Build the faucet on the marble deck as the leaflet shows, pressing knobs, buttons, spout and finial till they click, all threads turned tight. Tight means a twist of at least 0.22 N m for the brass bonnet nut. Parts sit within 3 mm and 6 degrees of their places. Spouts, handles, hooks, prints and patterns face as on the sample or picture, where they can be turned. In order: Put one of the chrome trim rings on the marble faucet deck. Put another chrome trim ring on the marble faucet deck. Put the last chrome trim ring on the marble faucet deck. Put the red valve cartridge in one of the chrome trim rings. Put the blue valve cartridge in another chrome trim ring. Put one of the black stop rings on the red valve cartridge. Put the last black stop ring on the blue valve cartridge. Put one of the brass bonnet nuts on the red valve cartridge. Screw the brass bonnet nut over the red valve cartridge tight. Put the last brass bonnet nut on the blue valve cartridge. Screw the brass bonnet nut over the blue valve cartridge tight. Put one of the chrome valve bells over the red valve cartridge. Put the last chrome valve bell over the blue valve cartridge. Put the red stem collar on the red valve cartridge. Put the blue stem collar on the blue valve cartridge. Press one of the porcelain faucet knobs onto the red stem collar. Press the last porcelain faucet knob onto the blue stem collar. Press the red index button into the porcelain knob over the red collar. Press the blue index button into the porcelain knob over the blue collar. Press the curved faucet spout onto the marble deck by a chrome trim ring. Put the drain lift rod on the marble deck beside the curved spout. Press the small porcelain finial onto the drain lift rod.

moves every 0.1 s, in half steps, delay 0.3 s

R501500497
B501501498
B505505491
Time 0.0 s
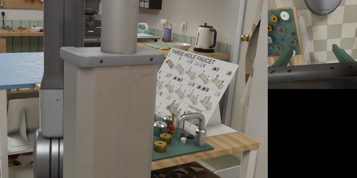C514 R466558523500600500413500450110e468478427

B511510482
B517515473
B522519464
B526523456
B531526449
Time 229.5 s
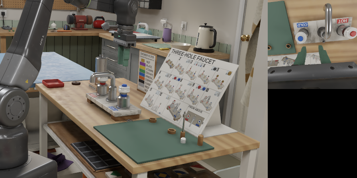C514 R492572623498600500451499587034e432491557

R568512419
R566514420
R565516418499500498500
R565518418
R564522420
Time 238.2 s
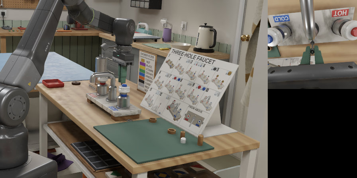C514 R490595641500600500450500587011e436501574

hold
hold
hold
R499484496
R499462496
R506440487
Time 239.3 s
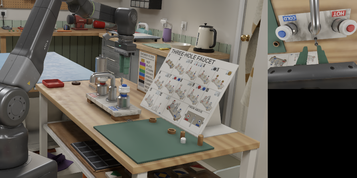C514 R492581637500600500450500587026e435498570

R554490411498484501505
R554500411498482501500
R554510411499480498500
R554514411499480498500
R552518412500482500504
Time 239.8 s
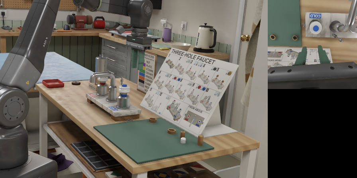C514 R506574615499600500439500579031e438492557

R551524414500482500500
R551528414499482498500
R551532414499482498500
R549534415500484500500
R548538418498484501500
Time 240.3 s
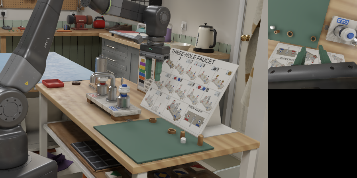C514 R521579591500600500426500567035e444491549

R547542420497486499500
R548546422499488498500
R546550423499490498500
R543558426500492500500
R537564435500494500500
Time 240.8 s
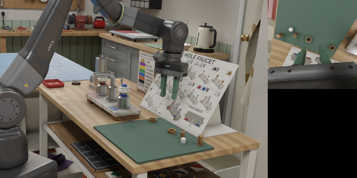C514 R535590569500600500417500555035e453494543

R534570442
R524566457
R512554474
R502532489
R499512496
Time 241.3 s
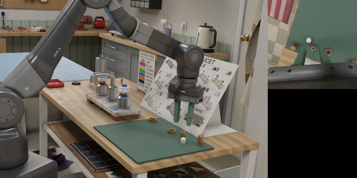C514 R546608551499600500414499551035e467501539

hold
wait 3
R496498501
hold
hold
hold
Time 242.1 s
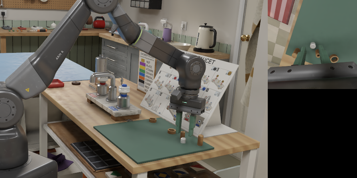C514 R547614548500600500414500551035e471504539

R496514501
R494528502
R496532500
R497524499
R497512499
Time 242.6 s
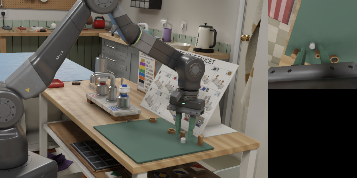C514 R547616549500600500414500551035e471504539

hold
hold
R497498499500500500466
hold
hold
hold
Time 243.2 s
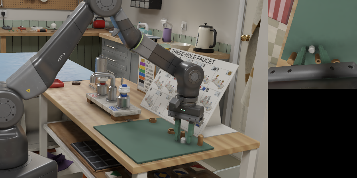C514 R547621549500600500414500551035e473507540

hold
hold
R498494501
R498474501
R495450504
R477436530499502498500
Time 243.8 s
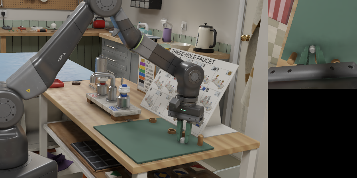C514 R547621549499600500414500551017e473507540

R459436560500504500500
R447444580500508500500
R444454585500514500500
R443458588500518500500
R441460588502518499500
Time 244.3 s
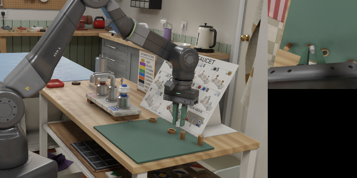C514 R541607558500600500415500553017e466501541

R442464590502518499500
R440466591501520502500
R440468591501520502500
R440468591500520500500
R442470590502518499500
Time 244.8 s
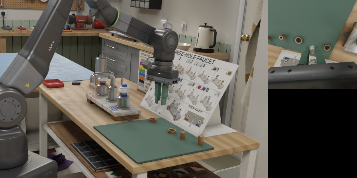C514 R526597582500600499425501566017e452495548

R442472590502518499500
R440472591503520501500
R438474592501518502500
R440478591500516500500
R441480593500514500500
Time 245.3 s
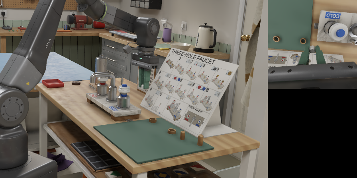C514 R511589608501600500438501579017e443494556

R440484591500512500500
R443490588502508499500
R456504566
R473512542
R488508519501500502500
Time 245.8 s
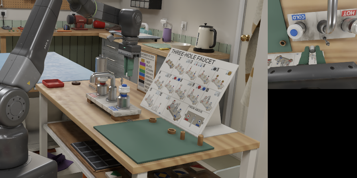C514 R495584633500600499450501587017e436497566

R495502504
hold
hold
hold
hold
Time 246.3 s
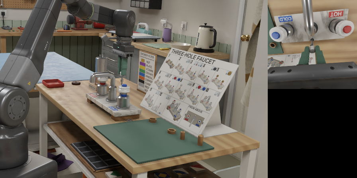C514 R489586641500600499450500587017e435500572

hold
R501498497
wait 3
R499500498
R499504498
R499512498
R499518498
R499520498
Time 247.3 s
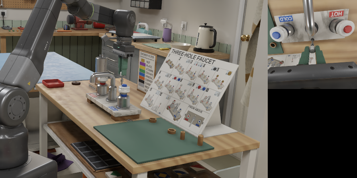C514 R490586641500600500450500587017e435500572

R499520498
R499522496
R499530498
hold
hold
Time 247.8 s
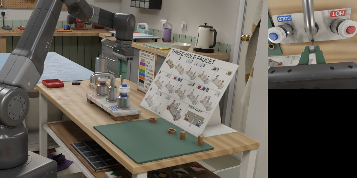C514 R490589641500600500450500587017e435500573

R499516496
R497504497
R499500498
hold
R499500496
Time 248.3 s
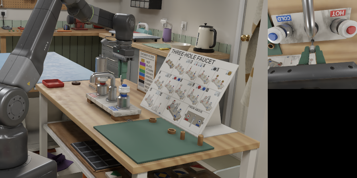C514 R490590641500600500450500587017e435500573

hold
hold
R499498496
R499494498
R499494498
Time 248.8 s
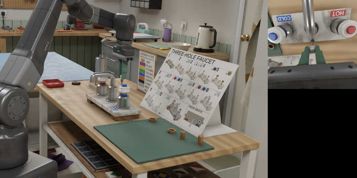C514 R490590641500600500450500587017e435500573

hold
hold
R499500496
R499504496500500500514
hold
hold
